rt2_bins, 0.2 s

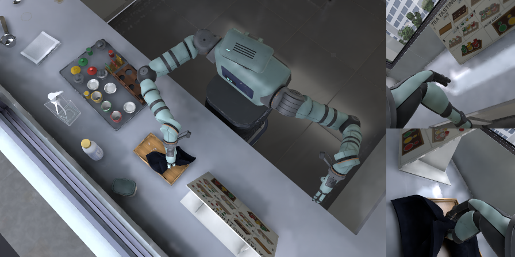R 568 11 26, 1 0 -100, 80 60 1, 11, tips 6 27 104, 22 48 105, 4 53 105. L 252 563 144, 0 -1 -100, -94 -34 0, 81, tips 13 10 103, 18 -89 104, 3 -89 105. Base. Camera 781 306 1479, -26 -22 -94, -68 73 2

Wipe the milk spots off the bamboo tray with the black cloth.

0 129 104 128 128 128 128 255 128 128 128 128 128 128 128 128 128 128 128 128 128 128 128 0 128 128 128 128 128 128 128 128 128 128 128 128
